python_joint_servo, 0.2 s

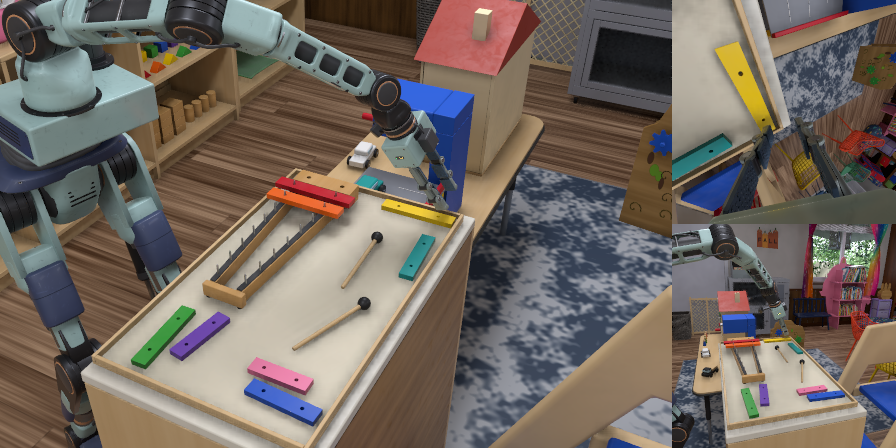R joints -12 73 45 73 113 -26 -116, 595 483 68, 29 43 -85, -27 89 36, 40. Torso joints 386. Camera 1306 -585 888, -56 59 -58, 73 69 0
arm.servo_j([-0.208, 1.266, 0.788, 1.276, 1.964, -0.449, -2.017])
arm.gripper.move(0.040)
torso.move(0.386)

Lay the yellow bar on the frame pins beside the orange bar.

arm.servo_j([-0.208, 1.277, 0.793, 1.267, 1.965, -0.448, -2.024])
